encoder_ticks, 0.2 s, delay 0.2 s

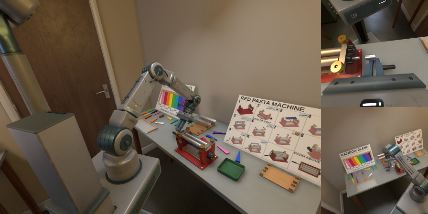R joints 6 52 -23 89 19 89 -5, 461 -129 862, -61 35 -71, 52 85 -2, 7. Torso joints 491. Base. Camera -308 -415 1371, 82 42 -38, 41 -91 -13
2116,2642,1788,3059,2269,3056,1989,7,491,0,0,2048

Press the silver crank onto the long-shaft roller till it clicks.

2116,2647,1788,3055,2264,3058,1987,0,491,0,0,2048
